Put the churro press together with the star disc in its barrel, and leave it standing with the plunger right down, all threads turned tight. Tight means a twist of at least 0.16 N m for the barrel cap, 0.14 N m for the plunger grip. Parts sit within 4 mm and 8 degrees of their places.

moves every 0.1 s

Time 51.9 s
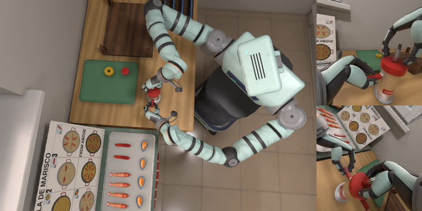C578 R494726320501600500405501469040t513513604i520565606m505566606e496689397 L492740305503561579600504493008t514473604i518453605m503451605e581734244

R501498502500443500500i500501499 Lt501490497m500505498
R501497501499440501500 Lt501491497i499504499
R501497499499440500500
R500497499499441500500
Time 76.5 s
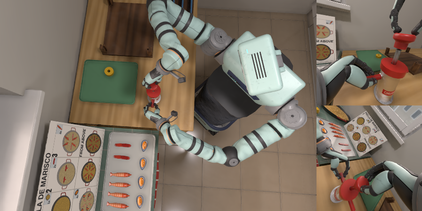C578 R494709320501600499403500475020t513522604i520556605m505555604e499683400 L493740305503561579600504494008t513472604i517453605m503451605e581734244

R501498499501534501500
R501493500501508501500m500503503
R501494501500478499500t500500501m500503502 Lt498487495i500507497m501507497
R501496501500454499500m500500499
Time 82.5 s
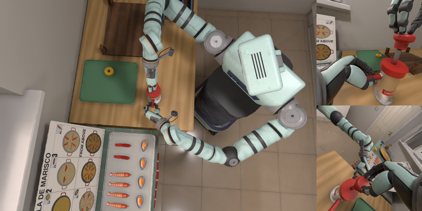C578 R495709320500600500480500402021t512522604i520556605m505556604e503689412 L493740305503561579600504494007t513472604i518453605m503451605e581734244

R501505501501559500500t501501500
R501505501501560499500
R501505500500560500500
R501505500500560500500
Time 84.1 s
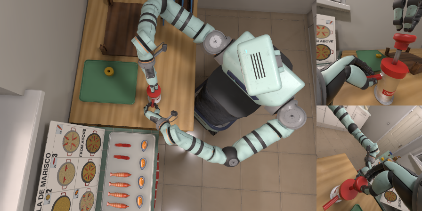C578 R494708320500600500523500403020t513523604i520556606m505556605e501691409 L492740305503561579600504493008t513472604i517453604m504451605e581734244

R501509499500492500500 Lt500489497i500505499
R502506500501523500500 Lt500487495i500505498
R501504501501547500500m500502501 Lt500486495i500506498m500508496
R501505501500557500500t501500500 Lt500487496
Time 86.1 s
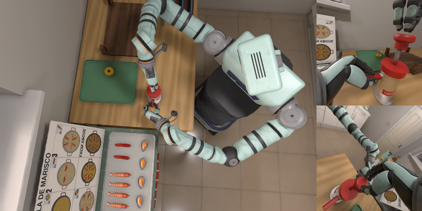C578 R494708320500600500523500403021t513523604i520556606m506557605e500692408 L492740305503561579600504493008t513472604i518453605m503451605e582734244

R501509499500492500500 Li499506498
R502506501501523500500 Lt500487496
R501505501501547500500m500500501
R500505500501557500500
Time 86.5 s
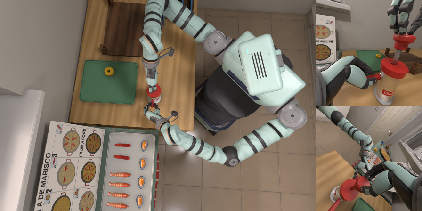C578 R495709320500600500491500400021t512522604i520556605m505556604e503691411 L493740305503561579600504494007t513471604i517453605m503450606e581734244

R500505500500559500500
R500505500500560500500m500500502
R501505500500560499500
R501505500500560500500
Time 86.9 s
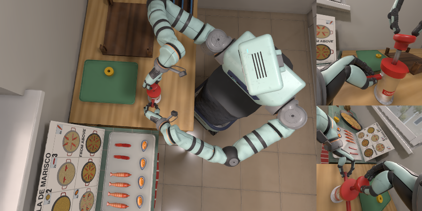C578 R494709320501600500417501445021t513522604i520556605m506556604e499688403 L493740305503561579600504494007t513472604i517453605m503451605e581734244

R501504500501555501500m500500503
R501498499501534501500
R501493499501509500500
R501494500500478499500
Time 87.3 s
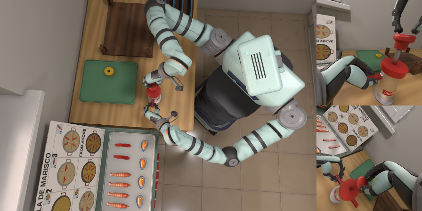C578 R494708320501600500401501487021t513523604i520556606m506556607e497681392 L493740304503561579600504493007t513472604i517453605m503451605e581734244

R502496501500453500500m500500499
R501497502500444500500
R501497501499441500500
R501497499499441500500m500500499
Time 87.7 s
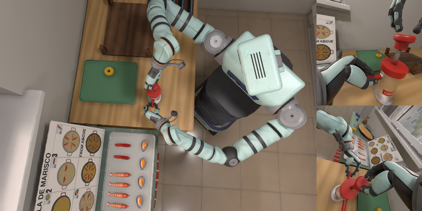C578 R495708320501600502436502423021t513523604i520556606m506556606e500690406 L493740305503562579600504494007t513472604i517453605m503451605e581734244

R500497499498441500500
R500498499498442500500e492517494
R500499500499446500500
R500505500499466499500
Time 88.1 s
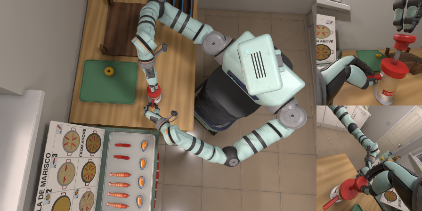C578 R494708320500600500523500403021t513523604i520556606m506556605e498697406 L492740305503561579600504494007t513472604i517453605m503451605e582734244

R501509499500488499500
R502506500 Lt499487495i500505498m501509495
hold
Rm500501501
Ri501502500
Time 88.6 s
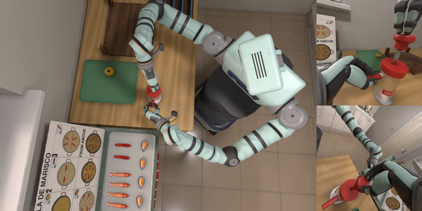C578 R495709320500600499528499404020t513523604i520555605m505555605e497698406 L493740305503561579600504494007t513472604i518453605m504451605e582734244

R500505500501504501500m500502501
R500505500501525501500i501502501
R500505500502548500500
R501505500501557500500i500503501
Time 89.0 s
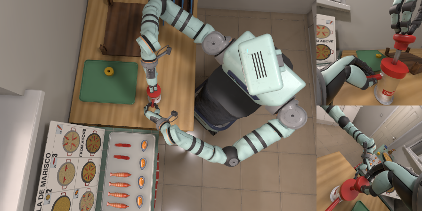C578 R495709320500600500491500400020t513523604i520555605m506556605e501694410 L493740305503561579600504494007t513472604i518453605m504451605e581734244

R500506500501559500500i500503501
R500506500501560499500i500504501m500502502
R500506500500560500500
R500506500501560500500
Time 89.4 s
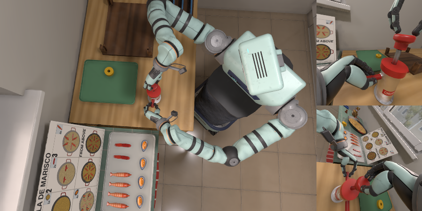C578 R495709320501600500417500445021t513523604i520556605m505556605e498690402 L493740305503561579600504494007t513472604i518453605m504451605e581734244

R500504499501555500500
R501499499501534501500
R501494500501509501500
R501494501500478500500i500499500e502508514
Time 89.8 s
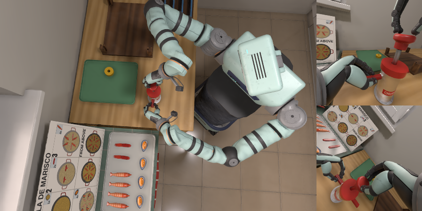C578 R494709320500600500400500492022t513523604i520558606m505557606e497682392 L493740304503561579600504494007t513472604i518453605m504451605e581734244

R501496501500454499500i500498500m499500500e503522532
R501497501500443500500m500499499e506526538
R501497500499441500500
R501497500499441500500
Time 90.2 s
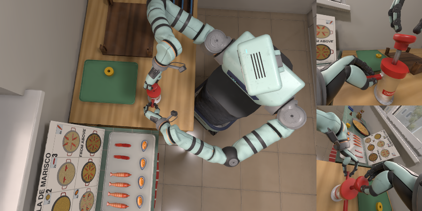C578 R495708320501600502436502423021t513523604i520556606m505557606e500690406 L493740305503562579600504494007t513472604i518453605m504451605e581734244

R500497499498441500500
R500498499498442500500
R500499499499446500500
R501504499499466499500
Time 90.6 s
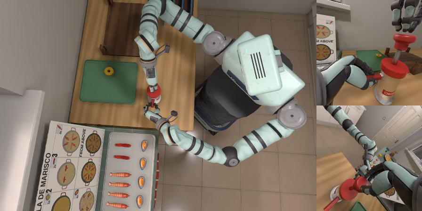C578 R494708320499600501507501400021t513523604i520556606m505557606e499695407 L493740305503562579600504494007t513472604i518453605m504451605e581734244

R501509500500492499500
R501506501501523500500
R501505501501548500500
R501505501501557500500m500499501
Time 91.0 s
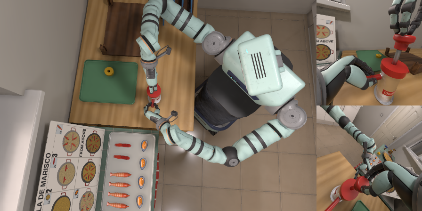C578 R495709320500600500491500400021t512522604i520556606m506557604e502692411 L493740305503561579600504494007t513472604i518453605m504451605e581734244

R501505500500559500500t501500500
R500505500500560500500i500500499 Lt499490497i500504499m500508496
R501505500500560499500m500499502 Lt499488496i500505498
R501505499501559500500 Lm500509495
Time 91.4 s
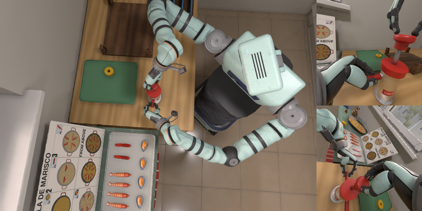C578 R494709320501600500417501445022t513522604i520556605m506557604e498690403 L493740305503561579600504493008t513472604i518453605m504451605e581734244

R501504499501555501500 Lt499487496
R502498499501535501500
R502493499500509501500t501502500i500500501m499500503
R501494500500478500500
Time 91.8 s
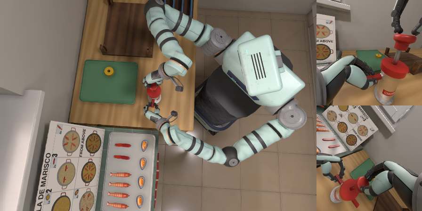C578 R494709320500600500400500492022t513522604i520556605m505556606e497682392 L493740305503561579600504493007t513472604i518453604m504451605e581734244

R501496501500453499500t500501500m500499500
R501497502500443500500m500500499
R501497501499441501500
R501497499499441500500m500501499
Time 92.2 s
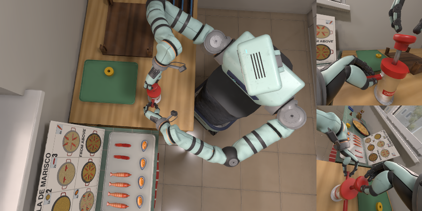C578 R495708320501600502436502423020t513523604i520556606m505556606e499692406 L493740305503562579600504493007t513472604i518454604m504451605e581734244

R500497499499442500500e500517509
R500498499499442500500
R500500499499446499500
R500505499499466499500
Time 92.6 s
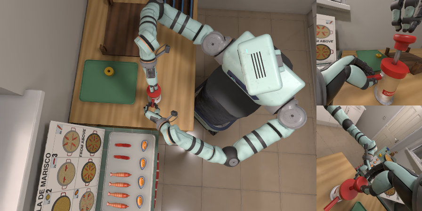C578 R494708320500600501517501401021t513523604i520556606m505556605e497700405 L493740305503561579600504494007t513472604i518454604m504451605e582734244

R501509500500492500500
R502506501500523500500
R501505500501547500500
R501505500501557500500t501500500
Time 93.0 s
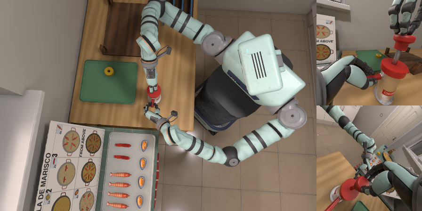C578 R495709320500600500491500400021t512522604i520556605m505556604e500697409 L493740305503562579600504493007t513472604i518453604m503450605e582734244

R501505500500559499500
R500505500500559499500m501500502
R500505500501560500500
R501505499501560500500i499500499
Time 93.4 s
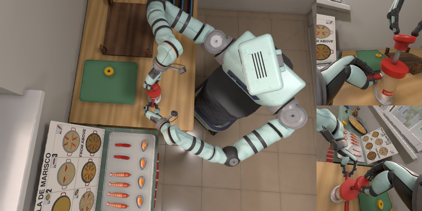C578 R494710320501600500417501445022t512522604i520556606m506556604e497691402 L493740305503561579600504493007t513472604i518453604m503450605e581734244

R502504499500555501500t501501500m500500503
R502498499500534501500m500501503
R501493499501509501500
R501494500501478500500i500500501m500501502
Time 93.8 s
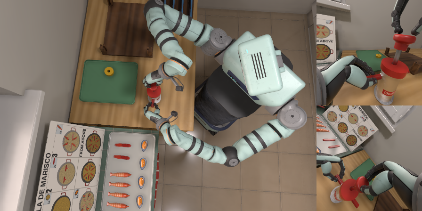C578 R494709320500600500400500492021t513522605i519556605m506556606e497682391 L493740305503561579600504493007t513472604i518453604m503451605e581734244

R502496501500453499500m499500500
R501498502499444499500m500500499e502534533
R500497501499442500500t499500500
R500497500499441501500m500500499 Lt500487496
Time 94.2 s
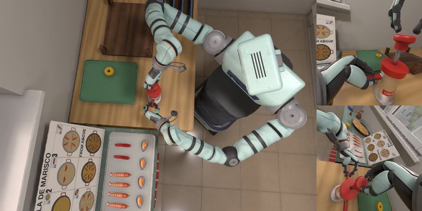C578 R495708320501600502435502424021t513523605i519556606m506556606e498694404 L493740305503562579600504494007t513472604i518453604m503451605e582734244

R501498499499441500500
R500498499499442500500e488531487
R500500499499446499500
R501505499499466499500
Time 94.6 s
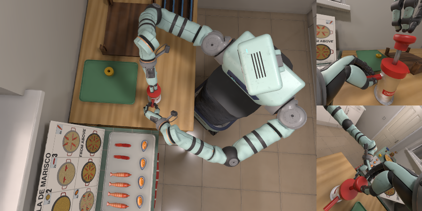C578 R494708320500600500517500401021t512523604i519556606m505556605e494705402 L493740305503561579600504493007t513472604i518453604m503451605e582734244

R502509500500488500500
R502506501
Ri501500500
Rt501500500 Lt500489496i499504499m501509496
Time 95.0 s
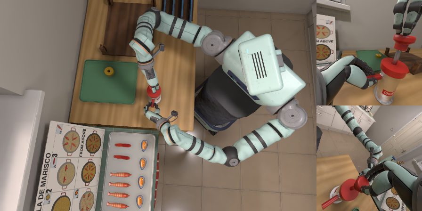C578 R495709320500600499527499404021t512522604i520556606m505556604e494708401 L493740305503561579600504493007t513472604i518453604m504451605e582734244

Lt500487496i499505499
R500505500501504500500 Lt500487495i499505498
R500505500501525500500
R501504500501548499500m500501502e512480522
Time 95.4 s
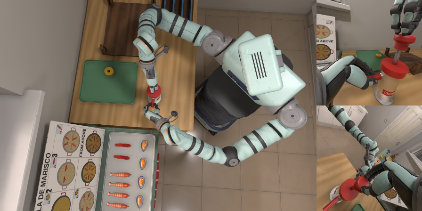C578 R495710320500600500502500400021t512522604i520556605m505556604e495705404 L493740305503561579600504493007t513472604i518453605m505451605e581734244

R501505501501557500500t502501500e512475516
R501505501501559500500e505477501
R501505500500560499500i500501500
R501505500500559499500t501501500m500501503
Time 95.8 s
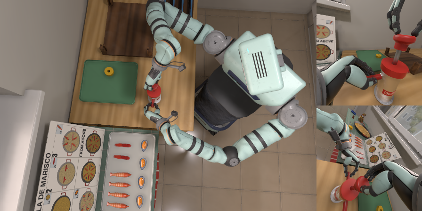C578 R495710320500600500431500428021t513522605i520556605m505556604e498695405 L493740305503561579600504493007t513472604i518453604m505450605e582734244

R501505500501559500500
R501504499501555501500
R501499499500535501500i499501500
R502494500500509500500t501502500
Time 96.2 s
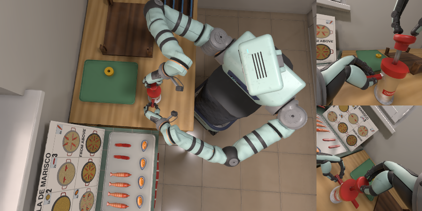C578 R494709320500600500400500493021t513522605i520557605m505556606e496683391 L493740305503561579600504493007t514472604i518453604m505451605e581734244

R501494501500479499500t500501500i500499500m501503502e500511513
R501496501500456499500i500499500m500501500e501525529
R501497501499445500500m500499499
R501497500499442501500t499499500m500499498
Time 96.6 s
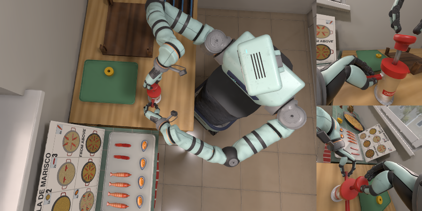C578 R495708320501600501426502433021t513523605i520556605m505557606e498690402 L493740305503562579600504494007t513472604i518453604m505451605e581734244

R501497499499441501500e508516525
R501498499499441500500
R500498500499442499500
R500498500499445499500e484528479
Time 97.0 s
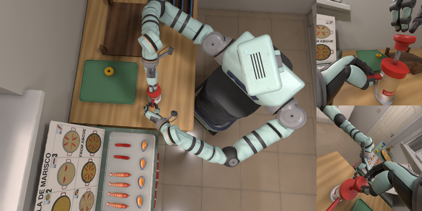C578 R495708320500600501495501400021t513522605i520556605m506557605e499697408 L493740305503562579600504494007t513472604i518453604m505451605e581734244

R500504499499464500500
R501510499500489500500
R502507500501520500500
R502505501501545500500
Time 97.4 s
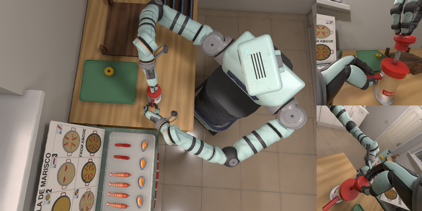C578 R495710320500600500504500400021t511522605i520556605m506556604e497701406 L493740305503561579600504493007t513472603i518453604m505450605e581734244

R501505501501557500500t501501500
R501505501500559499500t502501500i500501500
R500505500500560499500m499500502 Lt500492498i500502500m499508496
R500505500501560499500t502501500 Lt500490497i500503499
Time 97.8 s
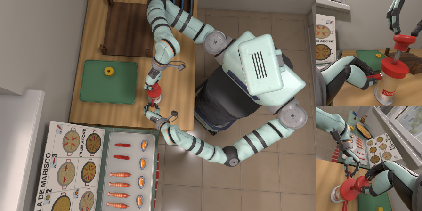C578 R495710320501600500433501426022t512522605i520556605m506557604e499693406 L493740305503561579600504494008t513472604i518453605m504450605e581734244

R501505499501559500500 Lt500492498i500502500
R501504499501556501500m500500503 Lt500490497i500503499
R501499499500537502500 Lt500488496i499504498m501509495
R501494499500512501500t502503500i501500501 Lt501486495i499505498
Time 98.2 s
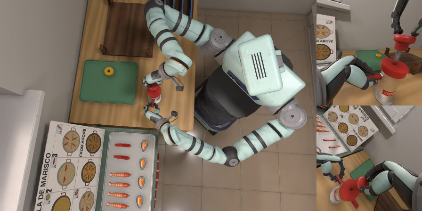C578 R494709320500600500400500493021t513522605i520556605m505555606e496683392 L493740305503561579600504493008t513472604i518453604m504451605e581734244

R502494500500481499500m500502502
R502496501500455499500t500501500 Lm500509496
R501497502500444500500t499499500m500500499e502533534 Lt500487496
R501497501499442501500
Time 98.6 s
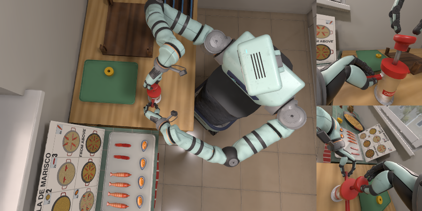C578 R495708320501600501426502433020t513523605i521556606m505556606e497692401 L493740305503562579600504493007t513472604i517453605m504451605e581734244

R500497499499441501500e503525520
R500497499499441500500i499500499m500500499
R500499500499442499500e488532486
R500500500499444500500
